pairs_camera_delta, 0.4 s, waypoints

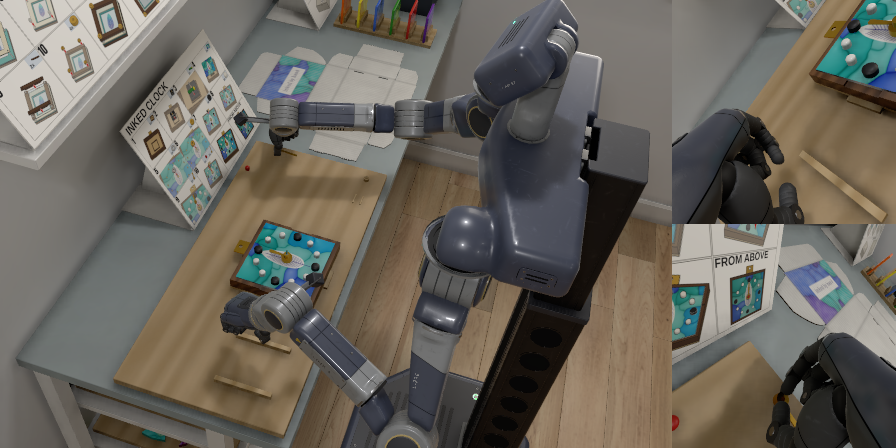R -150 -194 1905, -6 67 74, -4 -74 67, 2, tips 18 34 107, 18 57 108, 7 44 65, -9 40 57, -21 40 52. L -169 213 1465, -6 67 74, 73 53 -43, 11, tips 17 -29 107, 18 -65 108, 6 -44 74, -10 -40 66, -21 -39 60. Base. Camera 1330, 6 -67 -74

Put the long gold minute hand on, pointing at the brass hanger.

R: position x=+5 y=-18 z=-55 rotation rx=+0.4 ry=-7.4 rz=-8.7 grip=-2 thumb thumb_x=+1 thumb_y=+13 thumb_z=-7 index index_x=+3 index_y=-13 index_z=-7 middle middle_x=+0 middle_y=+1 middle_z=-2 ring ring_x=-1 ring_y=+1 ring_z=-1 little little_x=+0 little_y=+0 little_z=+0 | L: position x=+0 y=+0 z=+0 grip=-1 thumb thumb_x=+0 thumb_y=+0 thumb_z=+0 index index_x=+0 index_y=+0 index_z=+0 middle middle_x=-1 middle_y=+0 middle_z=+0 ring ring_x=+0 ring_y=+0 ring_z=+0 little little_x=+0 little_y=-1 little_z=+0 | base forward=+0 left=+0 turn_left=+0.0
